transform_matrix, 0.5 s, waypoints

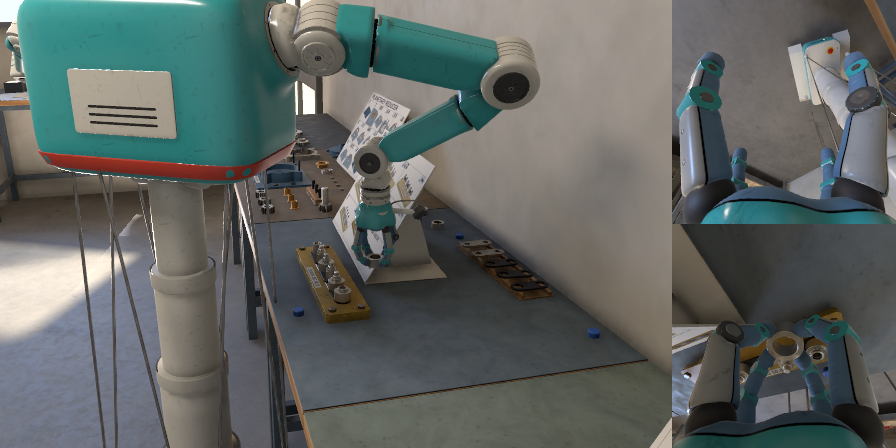R 175 -343 103, 8 0 -100, -76 65 -6, 29, tips 0 -20 122, 22 0 122, 0 22 122, -20 0 122. L 323 228 222, -1 0 -100, 50 -87 -1, 126, tips 0 73 123, 73 0 123, 0 -73 123, -73 0 123. Base. Camera -964 -624 597, 90 29 -34, 30 -95 -1
right matrix: -0.649 -0.756 0.084 0.175 -0.759 0.651 -0.001 -0.343 -0.054 -0.064 -0.996 0.103; gripper: 0.029; thumb: 0.000 -0.020 0.122; index: 0.022 0.000 0.122; middle: 0.000 0.022 0.122; ring: -0.020 0.000 0.122
left matrix: 0.867 0.498 -0.009 0.323 0.498 -0.867 0.001 0.228 -0.007 -0.006 -1.000 0.222; gripper: 0.126; thumb: 0.000 0.073 0.123; index: 0.073 0.000 0.123; middle: 0.000 -0.073 0.123; ring: -0.073 0.000 0.123
base: 0.000 0.000 0.000

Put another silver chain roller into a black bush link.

right matrix: -0.312 -0.947 0.073 0.237 -0.949 0.315 0.035 -0.242 -0.056 -0.058 -0.997 0.102; gripper: 0.015; thumb: 0.000 -0.005 0.115; index: 0.001 0.000 0.111; middle: 0.000 0.000 0.111; ring: 0.001 0.000 0.111
left matrix: 0.867 0.498 -0.009 0.324 0.498 -0.867 0.001 0.229 -0.008 -0.006 -1.000 0.222
base: 0.000 0.000 -0.001
